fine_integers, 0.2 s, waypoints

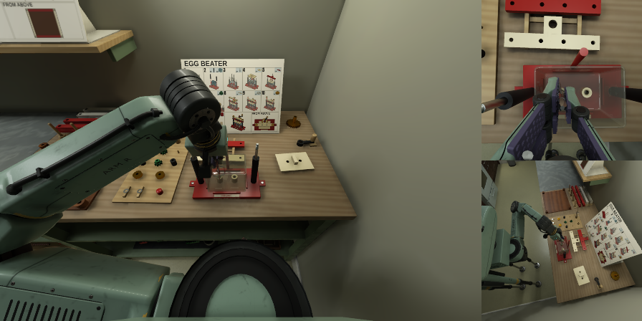R 550 71 126, 38 -1 -93, 0 -100 1, 7. Base. Head 0 48. Camera 235 0 475, 67 0 -74, 0 -100 0
55012,7098,12633,30727,27,6006,670,0,0,0,-8,8392

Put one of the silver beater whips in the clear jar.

55012,7098,12633,30809,96,6101,2590,-4,5,-1,3,8389
